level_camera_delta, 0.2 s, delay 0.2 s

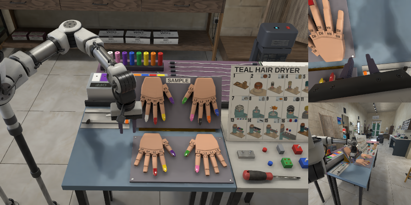R -89 741 729, 0 100 0, -99 0 -11, 37. Base. Camera 1665, 1 64 77, 100 -2 0

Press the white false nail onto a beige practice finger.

R444500583500494500500 B500500500
